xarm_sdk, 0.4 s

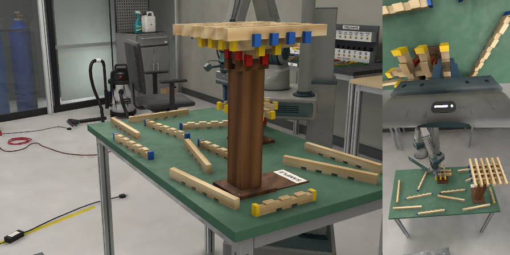R 201 357 918, 0 0 -100, 68 -73 0, 17. Base. Camera -80 2083 1293, 23 -94 -26, -97 -24 -1
arm.set_servo_cartesian([200.9, 356.8, 917.8, -179.8, -0.1, 42.8])
arm.set_gripper_position(134)
base.move(0.0, 0.0, 0.0)

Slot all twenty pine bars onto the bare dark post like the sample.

arm.set_servo_cartesian([200.6, 356.2, 915.9, -179.8, -0.1, 42.8])
arm.set_gripper_position(311)
